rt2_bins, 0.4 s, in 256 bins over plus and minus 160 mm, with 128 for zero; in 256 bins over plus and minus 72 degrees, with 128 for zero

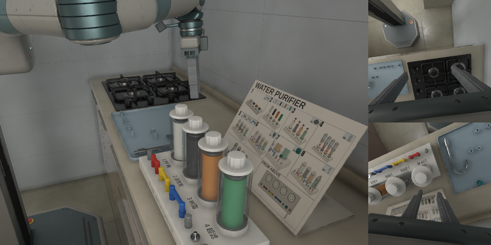R 581 -424 267, 6 -4 -100, 50 87 -1, 42. L 381 414 452, 0 0 -100, 0 100 0, 128. Base. Camera 239 -1180 532, 34 85 -40, 93 -38 -1

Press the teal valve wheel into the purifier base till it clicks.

0 157 187 96 127 126 143 171 128 128 128 128 128 128 0 128 128 128
